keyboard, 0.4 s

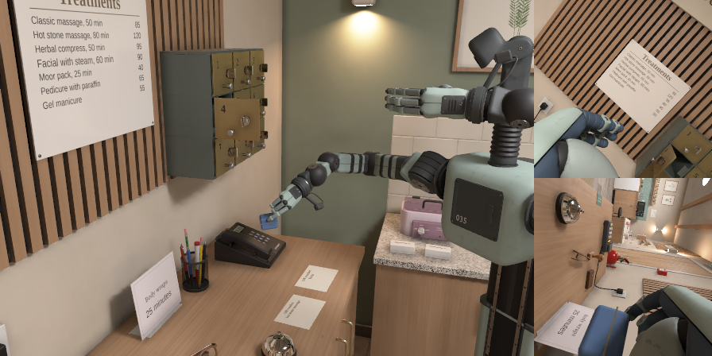R 9 503 1298, -77 64 -5, -13 -23 -96, 31, tips 13 9 105, 13 68 105, 5 38 53, -8 36 47. L 283 101 938, -36 -3 93, 93 -4 36, 81, tips 13 10 103, 18 -89 104, 3 -89 105, -11 -90 102. Camera 726, 0 28 96, 100 0 0

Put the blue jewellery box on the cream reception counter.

R> a6 f89 s10 q3 x15
